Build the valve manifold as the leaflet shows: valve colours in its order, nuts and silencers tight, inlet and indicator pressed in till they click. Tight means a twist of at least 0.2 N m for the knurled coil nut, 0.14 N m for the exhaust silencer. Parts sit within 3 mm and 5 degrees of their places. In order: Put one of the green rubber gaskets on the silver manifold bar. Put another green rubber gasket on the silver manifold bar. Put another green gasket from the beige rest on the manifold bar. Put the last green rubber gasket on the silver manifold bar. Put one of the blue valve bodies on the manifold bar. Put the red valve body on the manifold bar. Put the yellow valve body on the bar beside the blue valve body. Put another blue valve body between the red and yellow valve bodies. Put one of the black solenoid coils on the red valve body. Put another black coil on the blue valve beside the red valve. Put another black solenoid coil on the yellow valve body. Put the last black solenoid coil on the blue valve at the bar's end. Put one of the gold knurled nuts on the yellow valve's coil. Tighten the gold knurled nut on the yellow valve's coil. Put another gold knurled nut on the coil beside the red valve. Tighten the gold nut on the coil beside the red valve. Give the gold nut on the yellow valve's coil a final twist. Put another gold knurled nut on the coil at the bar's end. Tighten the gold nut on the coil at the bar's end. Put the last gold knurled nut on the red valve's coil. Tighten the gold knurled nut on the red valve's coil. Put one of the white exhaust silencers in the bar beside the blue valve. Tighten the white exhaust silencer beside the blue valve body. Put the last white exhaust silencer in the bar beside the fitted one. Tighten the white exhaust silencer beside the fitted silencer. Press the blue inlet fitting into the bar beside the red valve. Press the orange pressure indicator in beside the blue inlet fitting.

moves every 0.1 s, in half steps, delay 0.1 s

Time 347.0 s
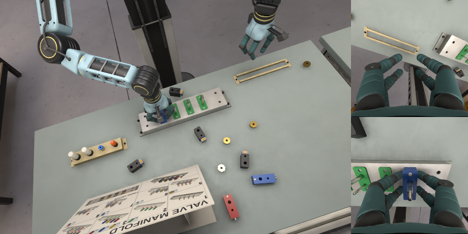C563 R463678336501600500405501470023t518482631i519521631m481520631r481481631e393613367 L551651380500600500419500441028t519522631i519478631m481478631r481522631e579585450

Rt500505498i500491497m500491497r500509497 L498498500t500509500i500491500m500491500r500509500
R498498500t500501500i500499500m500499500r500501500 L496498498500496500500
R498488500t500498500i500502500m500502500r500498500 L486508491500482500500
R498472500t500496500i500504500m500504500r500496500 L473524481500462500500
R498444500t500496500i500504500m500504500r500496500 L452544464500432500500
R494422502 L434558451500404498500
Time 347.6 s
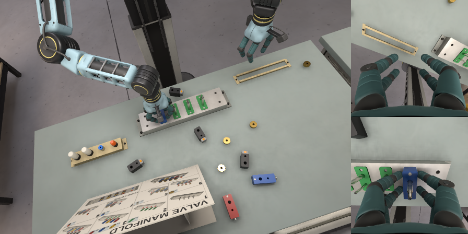C563 R463676336501600500405501470028t518479631i519523631m481522631r481478631e393613367 L550652378499600500425500434045t519531631i519470631m481469631r481530631e579587448

R478414505500502500500t500497500i500501500m500501500r500498500 L419568442500386500500
R454422508500504500500m500501500 L413574438500378498500
R419438516500508502500r500499500e426486507 L413574436498376500500
R387456521502510502500r500499500 L417570440498380498500
R365468526502512502500 L430558449498400498500
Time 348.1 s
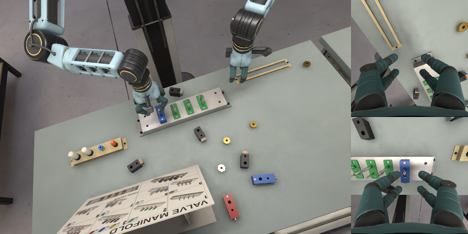C563 R457661337501600499404501472034t518475631i519525631m481525631r481475631e385608365 L535667366500600501494501400045t519531631i519469631m481469631r481531631e571598432

R355472526502514502500 L446544464498426498500
R353474529502514502500 L467524479498456500500
R353476529502514502500
R357476530502514502500
R365476528502514502500
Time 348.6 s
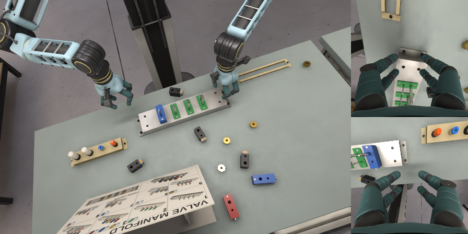C563 R428654342501600499402501481034t518475631i519525631m481525631r481475631e358602375 L524675358500600501544501410045t519531631i519469631m481469631r481531631e562606423

R387480523502512502500
R417486516
R450492510502504502500
hold
hold
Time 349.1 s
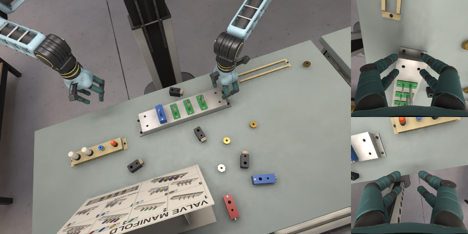C563 R406651346501600499401500489034t518475631i519525631m481525631r481475631e341588388 L524675358500600500545500410045t519531631i519469631m481469631r481531631e562606423

L502500502
hold
hold
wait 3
R502500504
hold
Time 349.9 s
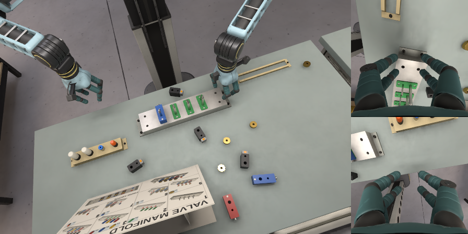C563 R405651346500600500401500489034t518475631i519525631m481525631r481475631e341588388 L524676358500600500544500410045t519531631i519469631m481469631r481531631e562606423

hold
hold
R500498502
B504500500
B511500500
B520500500
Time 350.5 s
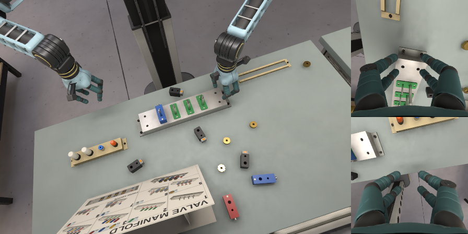C563 R405651346500600499401500489034t518475631i519525631m481525631r481475631e341588388 L524675358500600500544500410045t519531631i519469631m481469631r481531631e562606423

B528500500
B535499500
B541499500
B547499501
B552500501
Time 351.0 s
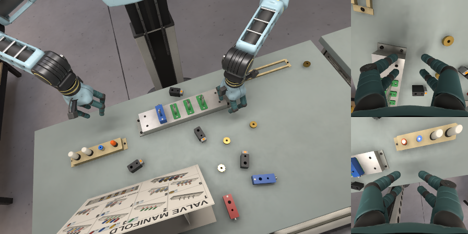C563 R410651329500600500401500489034t518475631i519525631m481525631r481475631e346588373 L529676341500600500544500410045t519531631i519469631m481469631r481531631e566606408

B555500500
B557499500
B558499500
B558499501
B557499500
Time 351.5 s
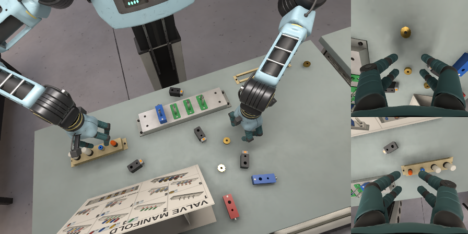C563 R418651301500600500401500489034t518475631i519525631m481525631r481475631e353588346 L537676313500600500545500410045t519531631i519469631m481469631r481531631e574606381

B554499500
B550500500
B545500501
B539500501
B532499500
